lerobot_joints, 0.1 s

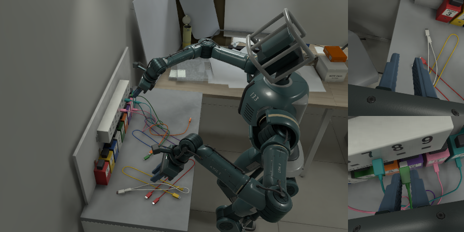R joints 94 25 -90 77 66 -72 56, 658 -122 201, 56 -1 -83, -1 -100 0, 15. L joints 120 87 -102 116 82 -75 31, 462 410 260, 57 0 -82, 1 -100 0, 22. Torso joints 384. Base. Camera 313 1136 1175, 9 -75 -65, -99 -13 2
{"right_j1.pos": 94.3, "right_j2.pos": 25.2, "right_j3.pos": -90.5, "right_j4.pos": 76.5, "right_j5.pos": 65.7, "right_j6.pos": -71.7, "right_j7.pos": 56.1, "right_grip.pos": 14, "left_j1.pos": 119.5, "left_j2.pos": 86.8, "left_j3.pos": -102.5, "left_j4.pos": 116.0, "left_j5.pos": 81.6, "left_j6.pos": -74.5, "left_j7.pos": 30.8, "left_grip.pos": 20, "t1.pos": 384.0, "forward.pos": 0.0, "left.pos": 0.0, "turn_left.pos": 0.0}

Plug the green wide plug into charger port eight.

{"right_j1.pos": 94.5, "right_j2.pos": 24.9, "right_j3.pos": -90.6, "right_j4.pos": 76.0, "right_j5.pos": 65.2, "right_j6.pos": -71.6, "right_j7.pos": 55.8, "right_grip.pos": 0, "left_j1.pos": 119.5, "left_j2.pos": 86.8, "left_j3.pos": -102.5, "left_j4.pos": 116.0, "left_j5.pos": 81.6, "left_j6.pos": -74.5, "left_j7.pos": 30.8, "left_grip.pos": 20, "t1.pos": 384.0, "forward.pos": 0.0, "left.pos": 0.0, "turn_left.pos": 0.0}
